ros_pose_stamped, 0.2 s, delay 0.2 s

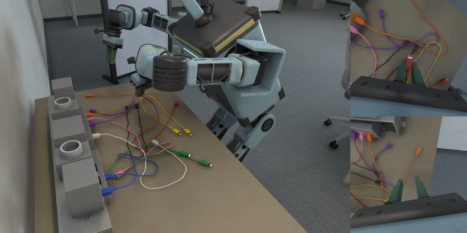R 448 -364 190, 28 11 -95, 33 -94 -1, 32. L 383 -94 121, 15 -42 -89, -94 -35 1, 16. Base. Camera 677 968 680, -34 -78 -53, -91 40 0
right_pose: {position: {x: 0.4484, y: -0.3636, z: 0.1898}, orientation: {x: -0.974, y: -0.167, z: -0.149, w: 0.029}}
right_gripper: {position: 0.0317}
left_pose: {position: {x: 0.3834, y: -0.0942, z: 0.1209}, orientation: {x: 0.801, y: -0.552, z: 0.185, w: 0.136}}
left_gripper: {position: 0.0157}
base: {forward: 0.0000, left: 0.0000, turn_left: 0.000}

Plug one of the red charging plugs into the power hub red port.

right_pose: {position: {x: 0.4483, y: -0.3636, z: 0.1899}, orientation: {x: -0.974, y: -0.167, z: -0.149, w: 0.029}}
left_pose: {position: {x: 0.4607, y: -0.0621, z: 0.1173}, orientation: {x: 0.915, y: -0.332, z: 0.213, w: 0.086}}
left_gripper: {position: 0.0077}
